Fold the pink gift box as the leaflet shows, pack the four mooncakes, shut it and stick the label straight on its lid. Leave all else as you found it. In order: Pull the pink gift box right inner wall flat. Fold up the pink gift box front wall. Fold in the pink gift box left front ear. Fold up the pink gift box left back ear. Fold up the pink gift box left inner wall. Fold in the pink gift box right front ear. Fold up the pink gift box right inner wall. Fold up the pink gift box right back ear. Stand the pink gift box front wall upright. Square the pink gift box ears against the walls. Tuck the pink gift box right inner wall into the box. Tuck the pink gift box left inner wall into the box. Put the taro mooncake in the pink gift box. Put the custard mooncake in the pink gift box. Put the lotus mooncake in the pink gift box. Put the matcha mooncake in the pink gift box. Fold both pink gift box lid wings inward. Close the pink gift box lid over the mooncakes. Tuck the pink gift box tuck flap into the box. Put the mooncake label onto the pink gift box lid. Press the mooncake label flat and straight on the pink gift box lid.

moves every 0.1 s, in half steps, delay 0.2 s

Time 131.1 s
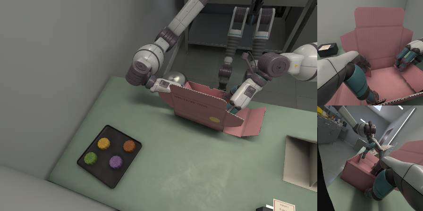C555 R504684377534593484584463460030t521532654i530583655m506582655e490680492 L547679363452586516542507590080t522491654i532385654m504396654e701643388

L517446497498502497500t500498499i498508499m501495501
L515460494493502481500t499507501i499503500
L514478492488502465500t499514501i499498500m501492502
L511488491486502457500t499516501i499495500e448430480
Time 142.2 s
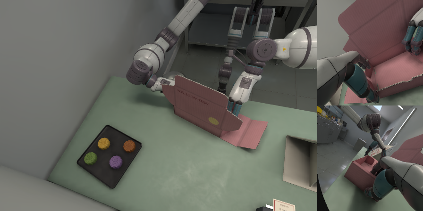C555 R505683377534593484584463460026t521535654i530583655m506581654e490680493 L556675357495599490548511587100t521500655i530385656m506374654e689623383

R510494501521528539500t503528490i499482494m500491497
R501498502504512511500
R492506502497502495500t502519493i500489496m500495498 Lm501503502
R490506503494500490500i500488496 Lm501504502
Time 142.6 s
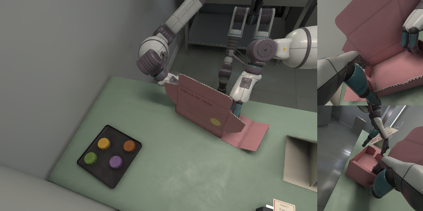C555 R506683378508600494581490442005t522547651i529572652m506574652e486675495 L557675357495599490547511587117t522510653i530373654m505371653e689623383

R492502502493500492500i500486496m500494498
R494500501495500496500t503518493i500485495m500492497 Lm501504502
R496502500i500484494
R496502500
